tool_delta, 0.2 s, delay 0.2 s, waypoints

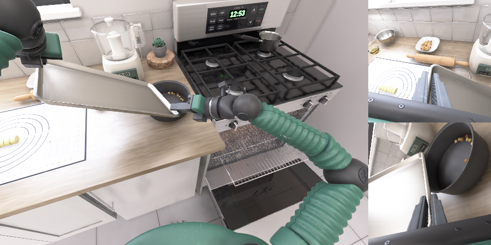R -33 429 433, -77 45 45, 61 74 30, 9. L -401 232 423, -57 59 57, 82 33 47, 9. Base. Camera 1453, 0 76 64, 100 0 0

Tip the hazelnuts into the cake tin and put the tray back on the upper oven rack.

R503482494482507472491 L427477547482504476491 B501500500
